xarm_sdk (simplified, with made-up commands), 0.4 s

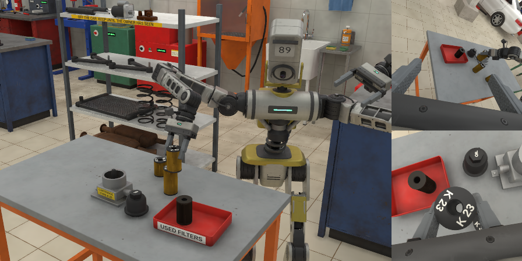R 418 -412 188, 49 -25 -84, -46 -89 -1, 52. L 407 172 428, 43 -81 -41, -75 -57 34, 110. Base. Camera 1784 -239 815, -93 -6 -36, -7 100 1
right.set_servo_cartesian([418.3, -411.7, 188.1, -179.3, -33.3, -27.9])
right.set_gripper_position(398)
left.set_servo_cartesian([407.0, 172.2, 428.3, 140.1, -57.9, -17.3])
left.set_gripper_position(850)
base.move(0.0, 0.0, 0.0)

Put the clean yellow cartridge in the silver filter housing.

right.set_servo_cartesian([411.6, -532.3, 191.8, -179.9, -33.5, -39.3])
right.set_gripper_position(323)
left.set_servo_cartesian([407.2, 172.3, 428.2, 140.1, -57.9, -17.3])
